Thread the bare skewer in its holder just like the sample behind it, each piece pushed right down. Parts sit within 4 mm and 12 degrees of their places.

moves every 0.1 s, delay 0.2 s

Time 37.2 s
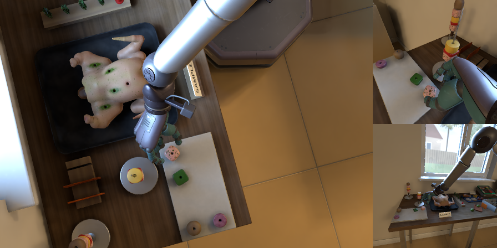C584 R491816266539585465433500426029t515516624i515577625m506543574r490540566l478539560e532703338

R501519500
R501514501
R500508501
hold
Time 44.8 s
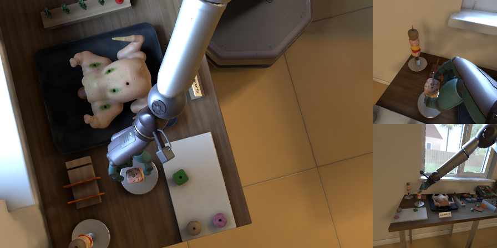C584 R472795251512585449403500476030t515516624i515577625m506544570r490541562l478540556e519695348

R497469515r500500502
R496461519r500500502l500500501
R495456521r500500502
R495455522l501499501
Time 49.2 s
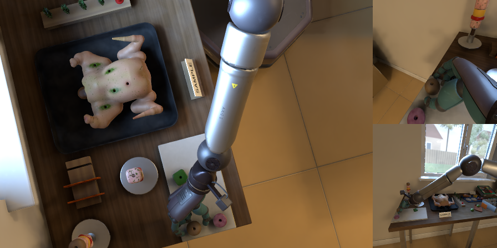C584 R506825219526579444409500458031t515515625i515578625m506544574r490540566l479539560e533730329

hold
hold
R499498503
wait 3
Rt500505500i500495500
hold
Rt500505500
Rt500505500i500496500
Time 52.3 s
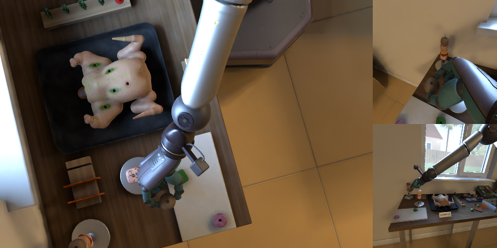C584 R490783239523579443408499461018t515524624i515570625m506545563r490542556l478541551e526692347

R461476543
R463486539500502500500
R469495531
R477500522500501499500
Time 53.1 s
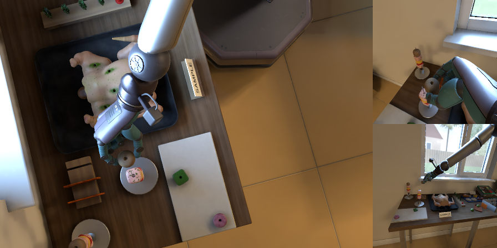C584 R470772261522579442406500465018t515524624i515570625m506545563r490542556l478542551e515679366

hold
R500499502
hold
R502500497
R504502489
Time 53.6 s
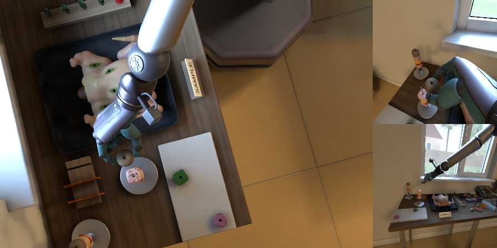C584 R469772261521579442406500466018t515524624i515570625m506545563r490542556l478542551e516679365

R506504482
R506505478e484515492
R506506481e488514491
R504508488e495511490
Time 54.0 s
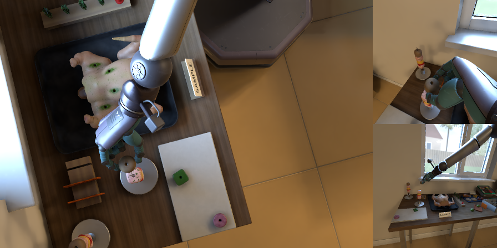C584 R471773257521579442406500466018t515524624i515570625m506545563r490542556l478542551e515681364

R502510495e506508487
R501512499e512506485
R500516501e524507478
R500522502e540512468
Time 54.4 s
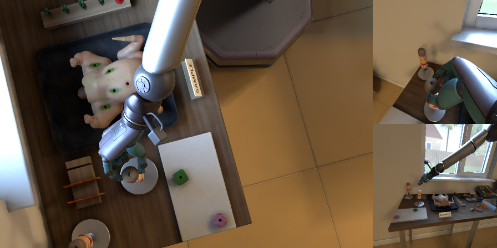C584 R472776252521579442406500466018t515524624i515570625m506545563r490542556l478542551e513685361

R501524502e548517464
R501521501e543520467
R500517501e531519475
R499514502e519516483
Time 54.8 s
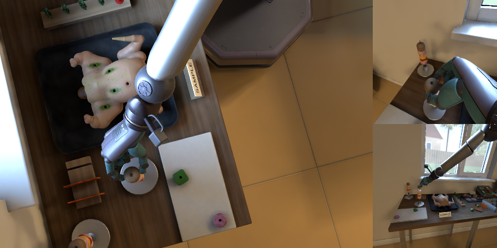C584 R472784252521579443406500465018t515524624i515570625m506545563r490542556l478542551e524688352

R499510502e511511489
Re505507494
hold
hold
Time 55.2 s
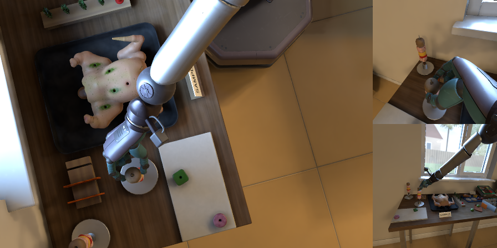C584 R472788252521579442406500466018t516524624i515570625m506545563r490542556l478542551e532693345

hold
R500500501t500507499i501492499r500501500
R500499502t500502500i500497500
R500498502t500499500i500501500r500499500
Rt500497500i500503500r500499500
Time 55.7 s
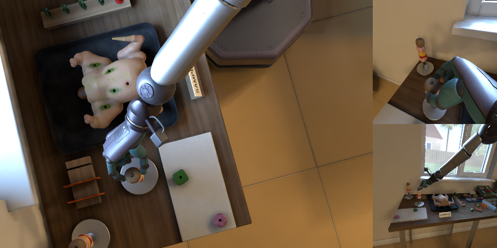C584 R472788252521579442406499466019t516524624i516570625m506545563r490542556l478542551e533694344

Rt500495500i500505500
Rt500492500i500508500m500499505r500499504l500499504
Ri500505500m500499506l500499503
Rm500500506r500499507l501498505
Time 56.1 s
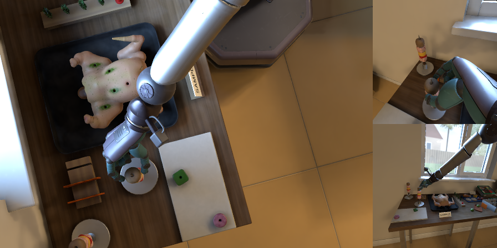C584 R472788252521579442406500466025t516520624i516574625m506545563r490542556l478542551e532693345

R499498503m500500506l500500503
R497495510m500500505r500500504l500500503
R494490519m500499504l500500502
R493484530t499500500r500500502e506484511
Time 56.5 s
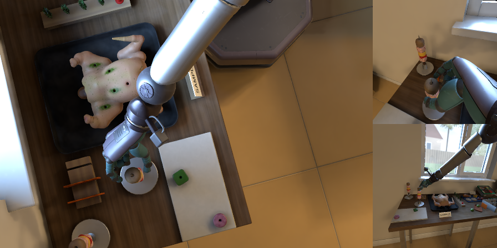C584 R472788252521579442406500466032t516514624i516578625m506544571r490540563l478540556e532693345

R496481538m500500501l500500501e510479515
R504481545l500500501e518476517
R514482547e524475519
R522485546e528476520
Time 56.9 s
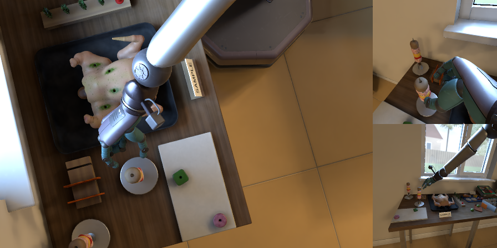C584 R470783262521579442406499466032t515514624i516578625m506543574r490540566l478540558e535688348

R525487541l501499501e527479519
R522491532e521483516
R516493523e514488512
R509496514e507493507
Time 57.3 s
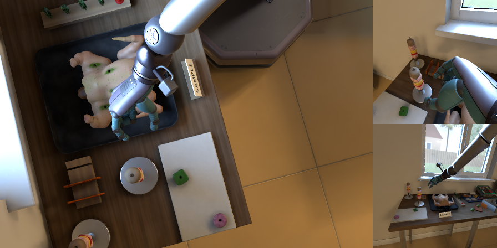C584 R477778276520579442406499466032t515514624i516578625m506544574r490540566l479539559e544680354

Re503497504
hold
hold
hold
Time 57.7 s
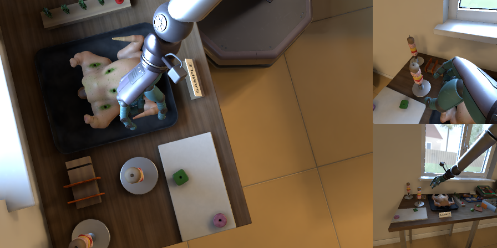C584 R480777280521579442406499466032t515514624i516578625m506544574r490540566l479539559e548677357

hold
hold
hold
hold
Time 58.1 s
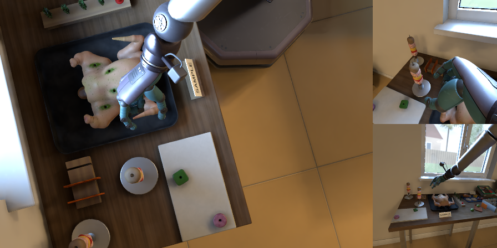C584 R480777280521579442406500466032t515514624i516578625m506544574r490540566l479539559e548677358

hold
hold
hold
hold
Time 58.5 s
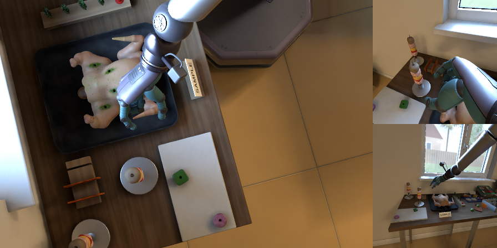C584 R480777280521579442406500466032t515514624i516578625m506544574r490540566l479539559e548677358

done
